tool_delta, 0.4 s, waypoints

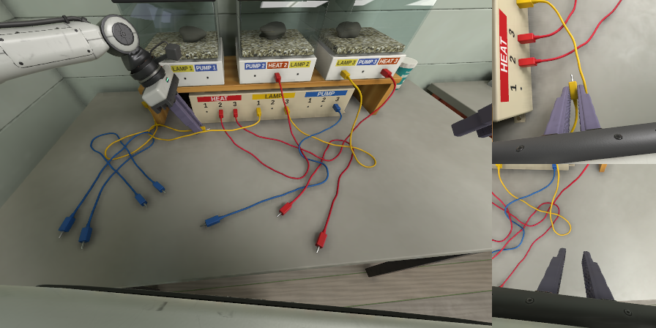R 402 200 243, 2 93 37, 100 1 -7, 30. L -149 349 426, 40 91 5, 12 0 -99, 13. Base. Head 4 51. Camera 414, 0 78 63, 100 0 0

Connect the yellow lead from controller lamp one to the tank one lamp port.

R500500500 L519497452522500449487 B500500500
